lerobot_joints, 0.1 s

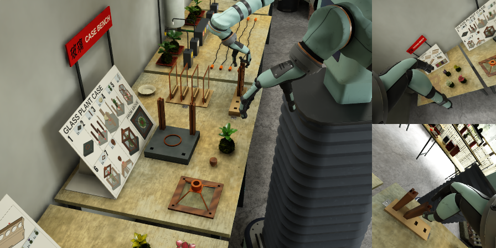R joints 10 73 -34 102 136 -122 -95, 228 -413 177, 0 0 -100, -94 34 0, 20, tips 13 16 105, 13 62 105, 5 37 62. L joints -17 98 45 119 121 -93 59, 353 405 538, 0 0 -100, -100 0 0, 81, tips 13 10 103, 18 -89 104, 3 -89 105. Torso joints 429. Base. Camera 560 1046 1007, -5 -79 -61, -100 8 -2
{"right_j1.pos": 10.1, "right_j2.pos": 73.3, "right_j3.pos": -33.6, "right_j4.pos": 102.1, "right_j5.pos": 135.7, "right_j6.pos": -122.3, "right_j7.pos": -94.9, "right_grip.pos": 25, "right_thumb_x.pos": 12.9, "right_thumb_y.pos": 16.3, "right_thumb_z.pos": 104.8, "right_index_x.pos": 13.1, "right_index_y.pos": 62.1, "right_index_z.pos": 105.2, "right_middle_x.pos": 5.0, "right_middle_y.pos": 36.5, "right_middle_z.pos": 62.3, "left_j1.pos": -16.9, "left_j2.pos": 97.6, "left_j3.pos": 44.5, "left_j4.pos": 119.1, "left_j5.pos": 120.6, "left_j6.pos": -93.2, "left_j7.pos": 58.8, "left_grip.pos": 100, "left_thumb_x.pos": 12.7, "left_thumb_y.pos": 10.3, "left_thumb_z.pos": 103.3, "left_index_x.pos": 17.8, "left_index_y.pos": -89.0, "left_index_z.pos": 104.3, "left_middle_x.pos": 3.5, "left_middle_y.pos": -89.5, "left_middle_z.pos": 105.3, "t1.pos": 428.9, "forward.pos": 0.0, "left.pos": 0.0, "turn_left.pos": 0.0}

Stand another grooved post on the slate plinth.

{"right_j1.pos": 9.7, "right_j2.pos": 71.2, "right_j3.pos": -33.9, "right_j4.pos": 100.3, "right_j5.pos": 133.2, "right_j6.pos": -121.8, "right_j7.pos": -96.1, "right_grip.pos": 19, "right_thumb_x.pos": 12.9, "right_thumb_y.pos": 21.3, "right_thumb_z.pos": 104.8, "right_index_x.pos": 13.1, "right_index_y.pos": 59.1, "right_index_z.pos": 105.1, "right_middle_x.pos": 4.9, "right_middle_y.pos": 37.0, "right_middle_z.pos": 61.6, "left_j1.pos": -16.9, "left_j2.pos": 97.6, "left_j3.pos": 44.6, "left_j4.pos": 119.1, "left_j5.pos": 120.7, "left_j6.pos": -93.2, "left_j7.pos": 58.8, "left_grip.pos": 100, "left_thumb_x.pos": 12.7, "left_thumb_y.pos": 10.3, "left_thumb_z.pos": 103.3, "left_index_x.pos": 17.8, "left_index_y.pos": -89.0, "left_index_z.pos": 104.3, "left_middle_x.pos": 3.5, "left_middle_y.pos": -89.5, "left_middle_z.pos": 105.3, "t1.pos": 428.9, "forward.pos": 0.0, "left.pos": 0.0, "turn_left.pos": 0.0}
